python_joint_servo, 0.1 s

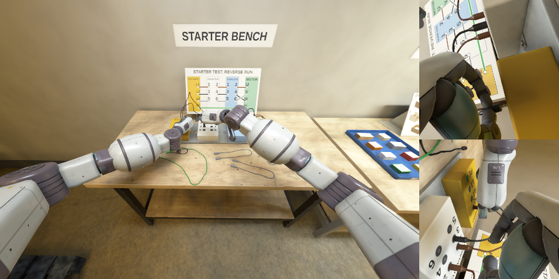R joints 68 31 -53 98 38 -40 -46, 862 -7 155, 84 -3 -55, 9 99 8, 11, tips 24 36 133, 26 81 135, 9 54 93. L joints 77 40 -79 91 -27 -44 26, 921 181 101, 84 48 -26, -53 83 -17, 0, tips 27 -44 134, 30 -69 135, 9 -56 79. Torso joints 507. Base. Head 0 43. Camera 180 0 622, 73 0 -68, 0 -100 0
right.servo_j([1.186, 0.540, -0.925, 1.706, 0.672, -0.694, -0.801])
right.gripper.move(0.011)
right.move_thumb(0.024, 0.036, 0.133)
right.move_index(0.026, 0.081, 0.135)
right.move_middle(0.009, 0.054, 0.093)
left.servo_j([1.337, 0.699, -1.385, 1.588, -0.477, -0.764, 0.448])
left.gripper.move(0.000)
left.move_thumb(0.027, -0.044, 0.134)
left.move_index(0.030, -0.069, 0.135)
left.move_middle(0.009, -0.056, 0.079)
torso.move(0.507)
base.move(0.000, 0.000, 0.000)
head.move(-0.002, 0.750)

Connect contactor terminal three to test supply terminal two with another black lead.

right.gripper.move(0.012)
right.move_middle(0.009, 0.055, 0.093)
left.servo_j([1.324, 0.698, -1.382, 1.592, -0.499, -0.766, 0.456])
left.move_thumb(0.029, -0.056, 0.128)
left.move_index(0.030, -0.057, 0.127)
left.move_middle(0.009, -0.055, 0.079)
head.move(0.000, 0.750)
